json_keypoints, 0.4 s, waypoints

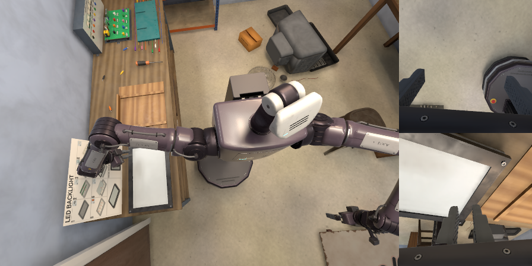R -9 -624 902, -24 43 -87, -90 -44 3, 18. L 439 455 897, 0 0 -100, 0 -100 0, 110. Base. Camera 228 -206 1903, -29 0 -96, 12 99 -3
{"right": {"points": [19.6, -675.7, 1006.6, 8.1, -615.3, 901.7, -26.2, -632.1, 902.8]}, "left": {"points": [439.2, 455.1, 1017.0, 439.0, 390.1, 897.0, 439.0, 520.1, 897.0]}, "base": [0.0, 0.0, 0.000]}

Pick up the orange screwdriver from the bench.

{"right": {"points": [14.2, -673.9, 1007.0, 2.7, -611.8, 903.2, -31.1, -629.7, 903.2]}, "left": {"points": [439.4, 454.9, 1017.0, 439.2, 389.9, 897.0, 439.2, 519.9, 897.0]}}
